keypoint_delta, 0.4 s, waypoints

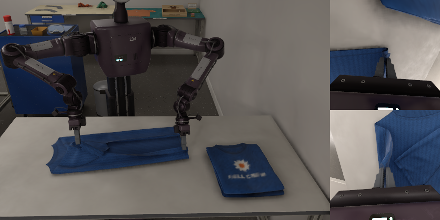R -399 817 1116, 5 96 -26, -16 27 95, 5. L 105 896 1181, 7 91 -40, 15 -41 -90, 5. Base. Camera 1753, 1 50 87, 100 -1 0

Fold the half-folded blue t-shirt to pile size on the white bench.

R490521558505489477504496484 L496509525503486479501494485 B500500500
